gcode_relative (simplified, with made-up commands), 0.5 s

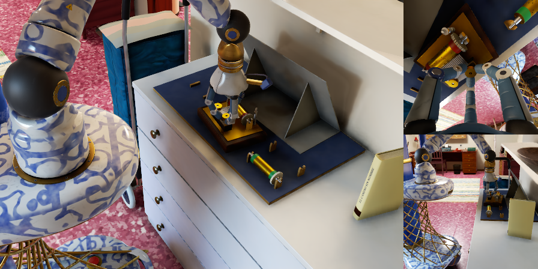R 471 148 80, 1 1 -100, -83 -55 -1, 17, tips 0 -16 145, 13 9 145, -14 8 146. Base. Camera 175 -707 801, 20 73 -66, 97 -24 3

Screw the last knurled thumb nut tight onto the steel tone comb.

G91 G1 X0.3 Y0.1 Z-0.4 A0.3 B0.5 C-35.2 S21.2
M100 (thumb) 0.0 -11.8 4.5
M100 (index) 14.4 8.2 7.4
M100 (middle) -15.2 8.8 7.5
